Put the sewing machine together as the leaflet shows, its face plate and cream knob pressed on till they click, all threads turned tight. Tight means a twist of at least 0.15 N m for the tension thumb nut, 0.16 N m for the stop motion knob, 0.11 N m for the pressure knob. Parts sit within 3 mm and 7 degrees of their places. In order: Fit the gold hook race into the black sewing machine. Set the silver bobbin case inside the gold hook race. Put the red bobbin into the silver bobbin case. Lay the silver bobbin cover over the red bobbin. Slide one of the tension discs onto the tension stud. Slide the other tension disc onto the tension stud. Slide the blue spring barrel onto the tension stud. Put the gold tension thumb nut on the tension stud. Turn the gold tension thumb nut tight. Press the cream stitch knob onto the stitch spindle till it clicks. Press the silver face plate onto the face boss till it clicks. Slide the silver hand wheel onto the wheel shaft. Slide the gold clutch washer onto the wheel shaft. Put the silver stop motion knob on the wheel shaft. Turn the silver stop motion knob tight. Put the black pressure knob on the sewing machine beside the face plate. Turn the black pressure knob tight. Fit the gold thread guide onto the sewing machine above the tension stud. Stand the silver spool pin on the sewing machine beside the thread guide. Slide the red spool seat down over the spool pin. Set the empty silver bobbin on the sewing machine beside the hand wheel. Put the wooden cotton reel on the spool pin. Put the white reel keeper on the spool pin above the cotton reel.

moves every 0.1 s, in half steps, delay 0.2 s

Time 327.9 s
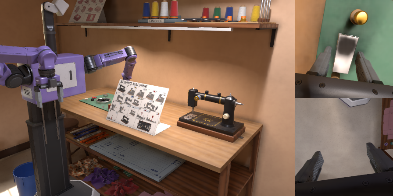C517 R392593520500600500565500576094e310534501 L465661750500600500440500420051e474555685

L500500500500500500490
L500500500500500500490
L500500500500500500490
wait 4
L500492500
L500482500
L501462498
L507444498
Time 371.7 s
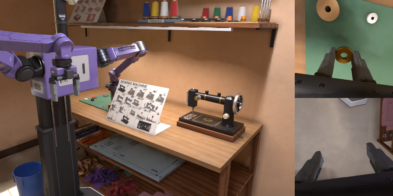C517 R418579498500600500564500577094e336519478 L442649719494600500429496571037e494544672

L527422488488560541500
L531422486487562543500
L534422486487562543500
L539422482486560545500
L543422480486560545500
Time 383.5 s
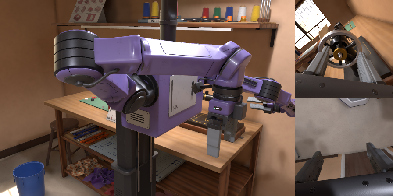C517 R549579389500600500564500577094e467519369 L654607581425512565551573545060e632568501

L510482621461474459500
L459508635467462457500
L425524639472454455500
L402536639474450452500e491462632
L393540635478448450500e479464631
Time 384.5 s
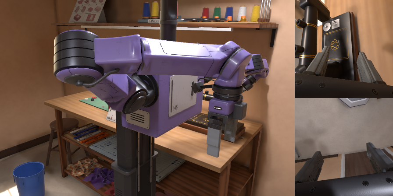C517 R549579389500600500564500577094e467520369 L635611629434575510567552553060e631549552

L360548602501448450500
L356548594505448451500
L353546588507448455500
L349544580512450459500
L345544572515450461500
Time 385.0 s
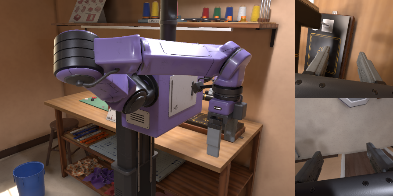C517 R549579389500600500564500577094e467520369 L605622650466593490556528578060e619549572

L340542566517452465500
L336540558519452466500
L335538549520454470500
L340536540520456475500
L367528531518464481500
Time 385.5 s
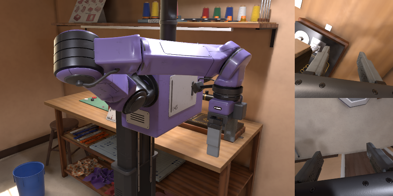C517 R549579389500600500564500577094e467520369 L578630661489599492534511593060e604558586

L400520521513472487500
L441510510509484492500
L471504505505492496500
hold
hold
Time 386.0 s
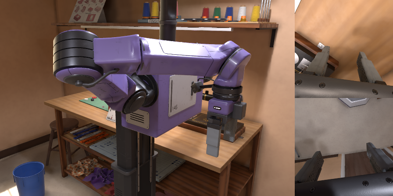C517 R549579389500600500564500577094e467520369 L559634665500600500517500598060e594562591

hold
hold
hold
hold
B496500500
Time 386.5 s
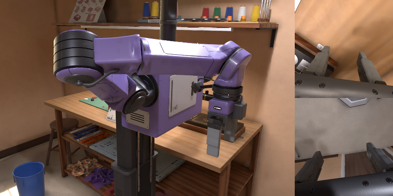C517 R549579389500600500564500577094e467520369 L558634665500600500517500599060e593562591

B490500500
B484500500
B478500500
L496502502 B471500500
B465500500
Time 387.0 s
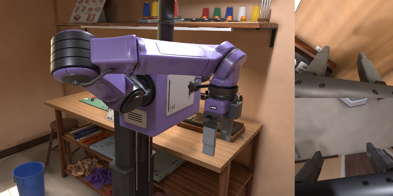C517 R543579393500600500564500577094e463520373 L553633670500600500517500599060e589562594

B460500499
B455500499
B450500499
B445500500
B440500500
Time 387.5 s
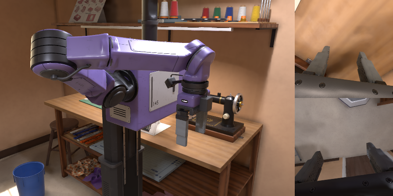C517 R528579406500600500564500577094e446520386 L538634682500600500517500599060e573562608

B436500500
B433500499
B430500499
B428500499
B426500500
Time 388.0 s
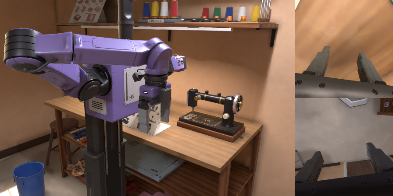C517 R502579428500600500564500577094e420520408 L512634704500600500517500598060e547562629

B424500500
B423500499
B422500499
B422500499
B423500500
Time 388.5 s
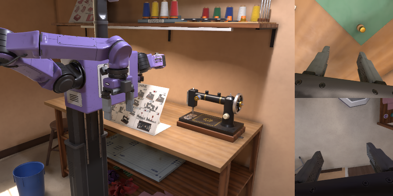C517 R471579453500600500564500577094e390520433 L482634729500600500518500598060e517562654

B424500499
B426500499
B428500499
B431500500
B433500500
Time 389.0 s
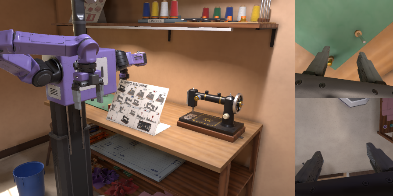C517 R441579478500600500564500577094e360520458 L453634754500600500518500598060e488562679

B437500500
B441500499
B445500499
B450500500
B455500500
